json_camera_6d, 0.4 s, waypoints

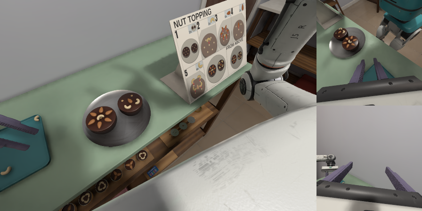R -28 -255 212, -89 -31 32, 44 -74 51, 128. L -348 88 368, 60 48 64, -1 80 -59, 34. Camera 444, 0 -60 -80
{"right": {"position": [-0.028, -0.255, 0.212], "rotation": [-0.079, -0.599, -0.797, 0.443, -0.737, 0.510], "gripper": 0.128}, "left": {"position": [-0.348, 0.088, 0.368], "rotation": [0.803, -0.347, -0.485, -0.011, 0.804, -0.594], "gripper": 0.034}}

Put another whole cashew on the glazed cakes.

{"right": {"position": [-0.028, -0.255, 0.212], "rotation": [-0.079, -0.599, -0.797, 0.445, -0.736, 0.510], "gripper": 0.128}, "left": {"position": [-0.421, 0.138, 0.356], "rotation": [0.728, 0.007, -0.685, -0.498, 0.692, -0.522], "gripper": 0.034}}
